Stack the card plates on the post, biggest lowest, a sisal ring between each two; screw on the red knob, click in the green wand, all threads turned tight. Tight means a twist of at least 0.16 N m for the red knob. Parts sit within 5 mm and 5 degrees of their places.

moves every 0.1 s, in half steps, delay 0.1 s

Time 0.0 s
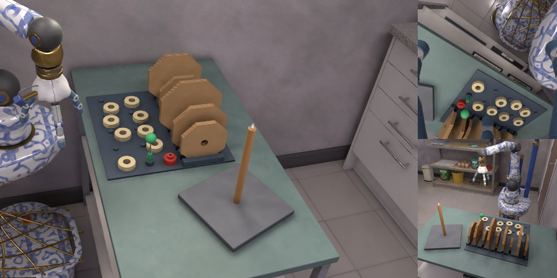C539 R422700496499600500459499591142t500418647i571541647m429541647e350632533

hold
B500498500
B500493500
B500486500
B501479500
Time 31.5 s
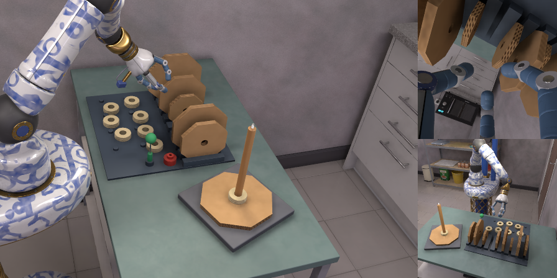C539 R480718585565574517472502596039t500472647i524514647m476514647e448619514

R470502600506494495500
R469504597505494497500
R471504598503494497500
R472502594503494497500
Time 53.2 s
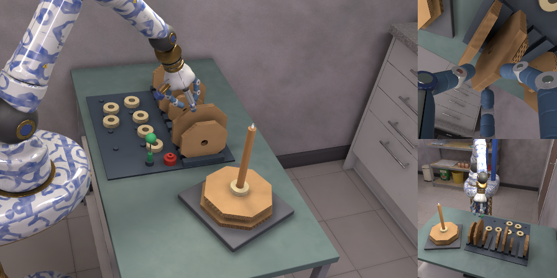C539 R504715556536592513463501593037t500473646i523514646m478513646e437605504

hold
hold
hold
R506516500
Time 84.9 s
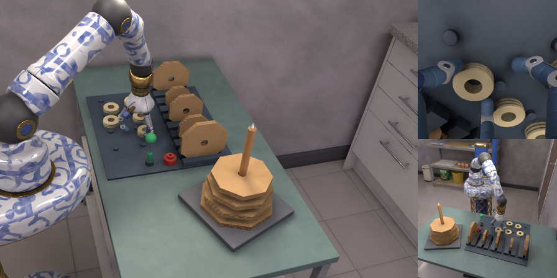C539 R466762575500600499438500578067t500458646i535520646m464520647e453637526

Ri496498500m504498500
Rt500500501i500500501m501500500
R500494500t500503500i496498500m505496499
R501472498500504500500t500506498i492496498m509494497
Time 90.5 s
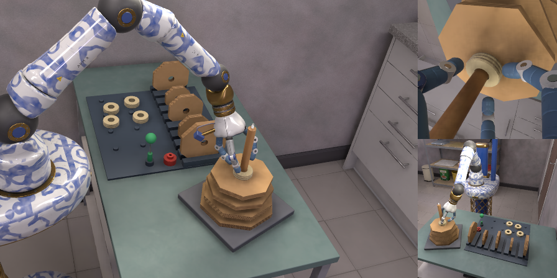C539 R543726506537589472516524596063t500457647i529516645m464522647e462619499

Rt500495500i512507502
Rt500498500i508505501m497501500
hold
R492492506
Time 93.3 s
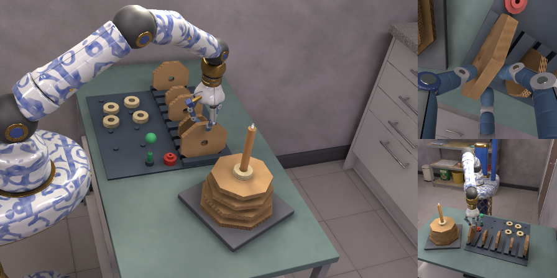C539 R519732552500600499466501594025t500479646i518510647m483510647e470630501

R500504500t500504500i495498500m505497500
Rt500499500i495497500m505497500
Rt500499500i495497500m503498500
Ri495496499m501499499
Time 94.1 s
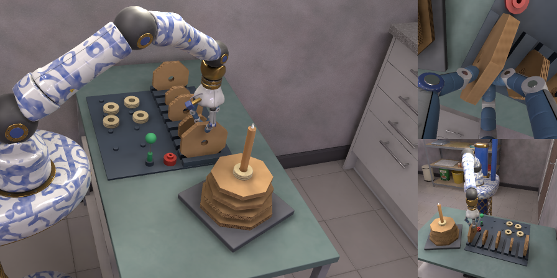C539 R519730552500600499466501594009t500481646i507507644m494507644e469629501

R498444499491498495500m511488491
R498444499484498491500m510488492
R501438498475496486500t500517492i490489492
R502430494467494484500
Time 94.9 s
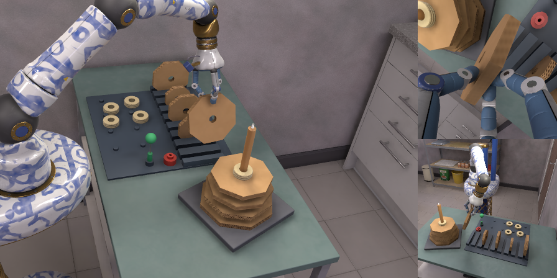C539 R520699549524590462465544583008t500480646i507506644m494506644e456622511

R502430486464494481500t500518491i491487492m508486492
R504432487464494481500t500517492i486490490m514489490
R504434487465494483500
R505438485465494483500
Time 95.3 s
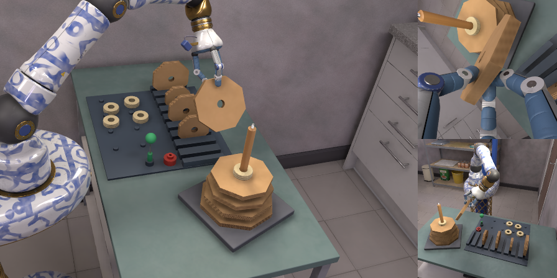C539 R522685546536576445468565569008t500481646i506506644m494506644e451623516

R506440481466496481500
R508444481464496481500
R508450480464494481500
R511456476466494481500
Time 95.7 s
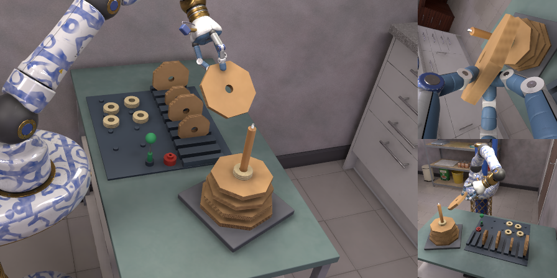C539 R524672541548553430477584549008t500481646i506506644m494506644e447623520

R514468473466494481500
R519482472465494483500
R524502468465494483500
R530522463466494481500
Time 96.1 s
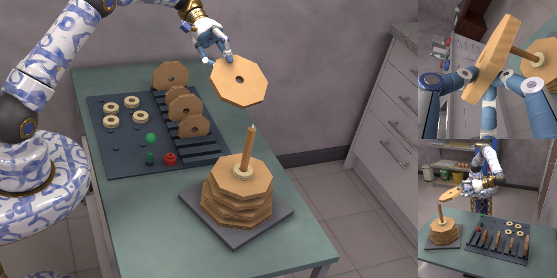C539 R529668533558523422490597521008t500481646i506506644m494506644e445625523

R535542460466494481500
R537558459468494482500
R534558462473494486500
R528550471480496490500
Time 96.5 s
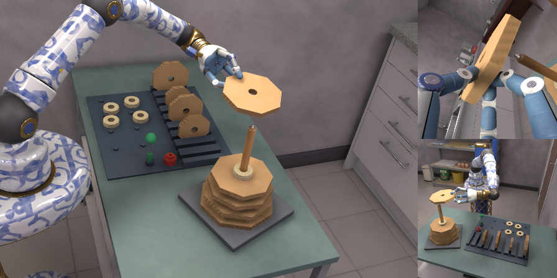C539 R537677526562500422501600501008t500481646i506506644m494506644e448634527

R513530483489498495500
hold
hold
R500498500
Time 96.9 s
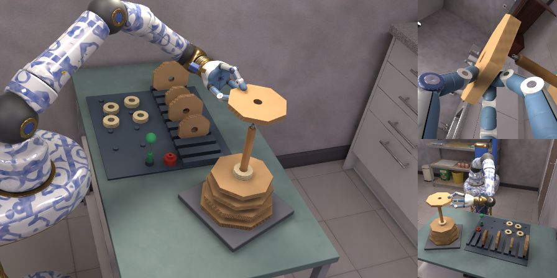C539 R538681524563495422503600496008t500481646i506506644m494506644e450637529

R501502498
R499510483502500501500
R497520468506500502500
R496524463508500502500
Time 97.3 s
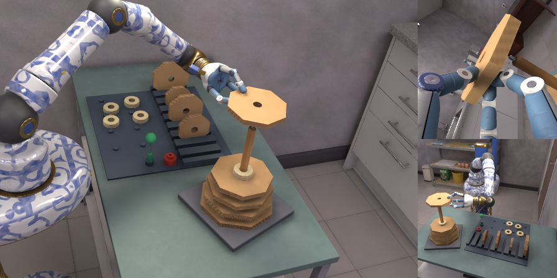C539 R538684519563498422503600499008t500481646i506506644m494506644e450636528

R498526466506500502500
R498528479
R500526494
R500526500
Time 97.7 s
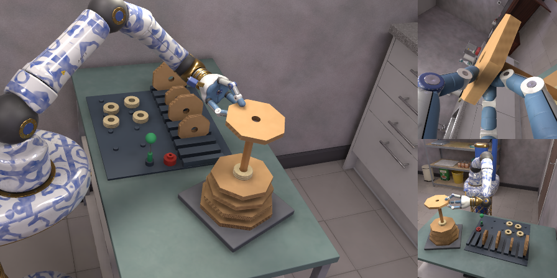C539 R538690516563499422502600501008t500481646i506506644m494506644e451636527

R500524500t500513494i490492493m510491492
R497516503t500504498i497497498m504497498
R493512508t500499500i501500500m499500500
R496510505t500499500i501501500m499501500
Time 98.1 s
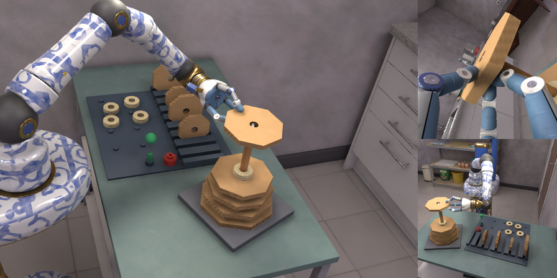C539 R537693517563499422502600501011t500479647i507507644m494507644e451639528

R501508498t500499500i501501500m498501500
R501510496t500498500i502501500m498501500
R499518498502500501500t500495499i507503500m493503500
R499534498507500506500t500490499i515507501m485507501
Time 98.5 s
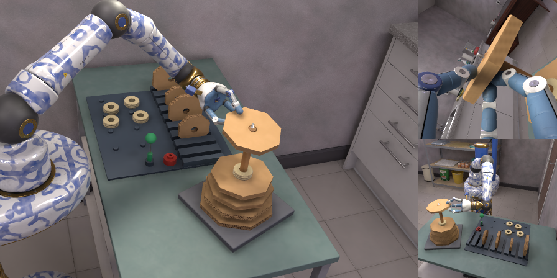C539 R537696516563500422502600501017t500476647i510508644m491509644e452640529

R501552496513500512500t500493500i514506502m485506502
R501566496519500514500t500498501
R501572498520500517500t500502500
R503574497520500517500t500502500i502501501
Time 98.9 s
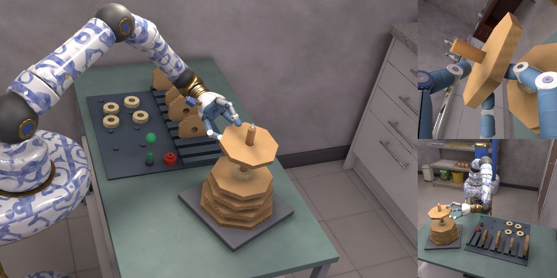C539 R538711516562515423491599513040t500470647i523514646m477514646e455643528

R501574496520500517500
R501564496518500516500i501500500m499500500
R501550498515500513500
R501528498510500507500
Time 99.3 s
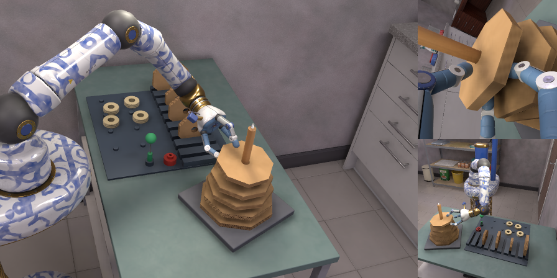C539 R538726515559533426480595526041t500471647i524514646m476515646e459646526

hold
hold
hold
R486496519
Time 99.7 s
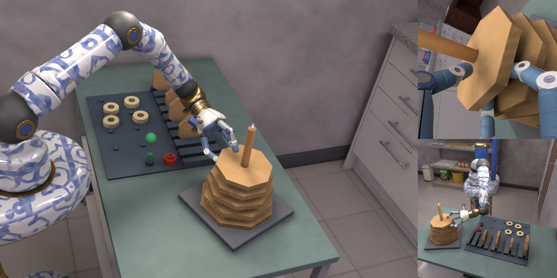C539 R538727515559534427479594527041t500471647i524514646m476515646e459645525

R469494539
R457494552505500504500
R449496560514500510500
R437498564520500517500
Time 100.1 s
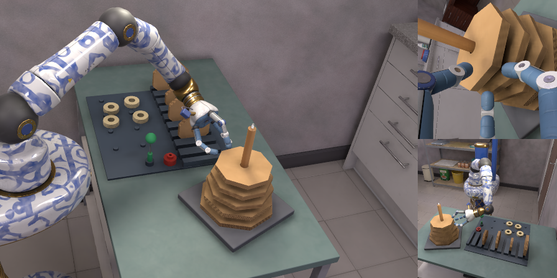C539 R529726526558540429476592531041t500471647i524514646m476515646e455643528

R427502568525500520500t500497500i503501500m497501500
R423506569529500521500t500491500i508504500m492504500
R423510569529500521500t500486500i512507500m488507500
R423514569529500523500t500486500i513508500m487508500
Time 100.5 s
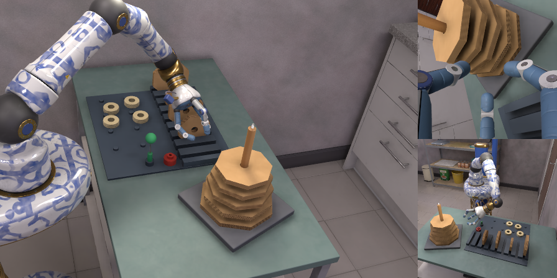C539 R511728540550561439462579548057t500463647i531518647m469518647e450635527

R423518569529500523500m491505500
R425520569529502523500i505503500
R427522568529502523500
R431526571529500521500
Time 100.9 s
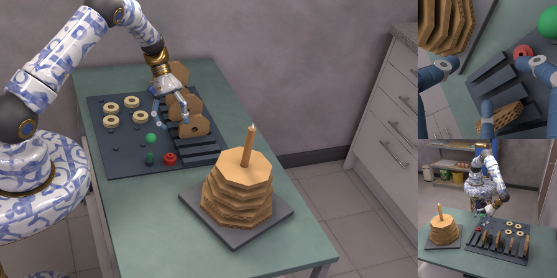C539 R494733556538580453450560563076t500454647i540523647m460523646e448631526

R431528569529500521500
R433532570529500523500
R436534573529500523500
R440536576529502523500
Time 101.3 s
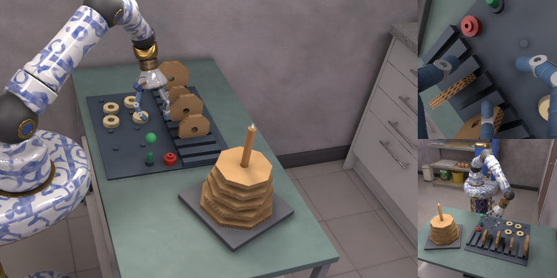C539 R478740572523593471442537572076t500454647i540523647m460523646e449633526

R441540576529500521500
R444542575529500521500
R445540571529500521500
R455532559526500518500
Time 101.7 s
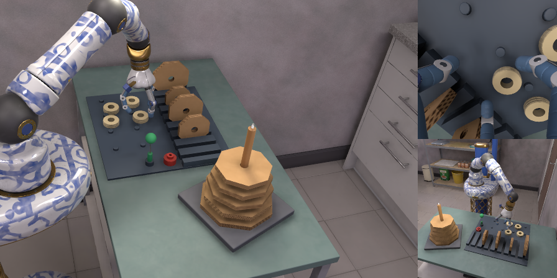C539 R464749588507599490438512578076t500454647i540523647m460523646e451639529

R466524544519500514500
R482514526512500508500
R495504509505500504500
hold
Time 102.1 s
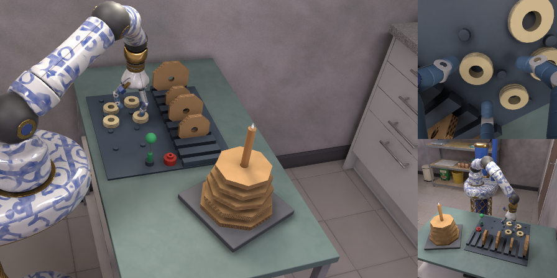C539 R459753595500600499437501578076t500454647i540523647m460523646e452642529

hold
R501522498
R501542498t500503500i498498500m502499500
R501546498t500508500i493496500m507496500
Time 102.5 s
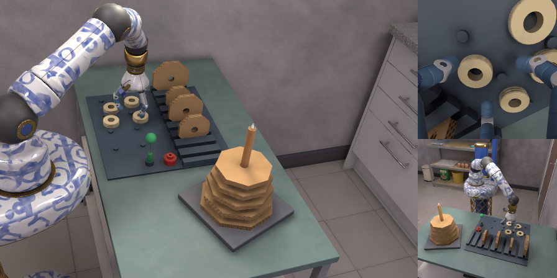C539 R459757595500600499438501578075t500454647i540523647m460523646e453645530

R501538498t500502500i498499500m502499500
R500522500t500505499i493496499m507496499
Rt500504500i497498500m503498500
Rt500505500i496498500m504498500
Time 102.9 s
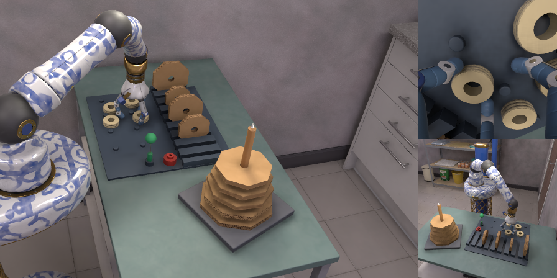C539 R459763595500600499437501578062t500460646i533519646m466520646e453648532

Rt500501500i499499500m502499500
R501496498t500503499i495497499m507495499
R503480497500502500500t500505498i493496498m509493497
R506460493500506500500m508494498
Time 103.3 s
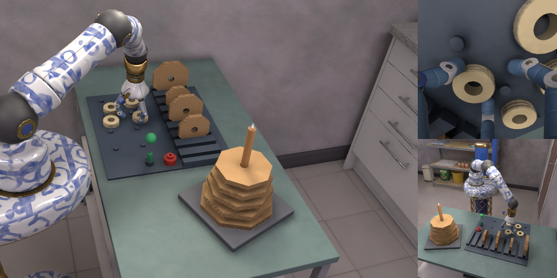C539 R459761594500600499438501578057t500461646i529517645m468520646e453647531

R522446475499512498500t500508499i495497499m508493498e511458472
R540438458499518498500m506492499e517446459
R552434447499522498500m506492498
R555434441499524498500
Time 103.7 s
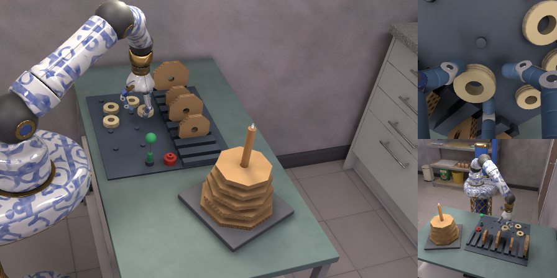C539 R469746585502600499451502587053t500462647i524514644m469521646e455635523

R558432438498524499500
R559432436496522499500m506490498
R559432436497522497500
R558434438499522498500
